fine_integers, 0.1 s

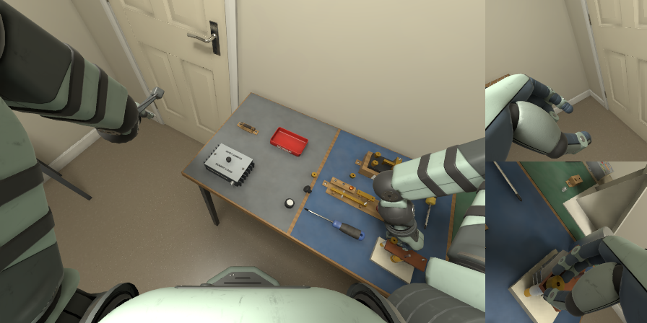R 263 -450 85, 0 0 -100, -44 -90 0, 17, tips 13 24 104, 20 53 106, 5 54 105, -9 36 47. L 541 262 329, 53 -19 -83, -56 -81 -18, 18, tips 13 -18 105, 13 -61 106, 6 -37 62, -9 -34 55. Base. Head 0 58. Camera 123 -1 746, 53 0 -85, 0 -100 0
26258,-44983,8516,30588,-7130,79,1688,1325,2399,10431,2035,5268,10552,456,5426,10507,-905,3579,4661,54053,26175,32938,28366,-9737,9156,1789,1281,-1826,10452,1256,-6058,10554,554,-3691,6188,-851,-3395,5527,0,0,0,5,10135

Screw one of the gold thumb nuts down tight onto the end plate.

26253,-44860,8538,31343,-66,95,2812,1326,1848,10431,2037,5900,10551,456,5970,10514,-805,3379,5161,54045,26162,32950,28363,-9737,9169,1800,1263,-1846,10468,1228,-6115,10541,552,-3698,6206,-850,-3394,5537,2,3,0,-15,10109
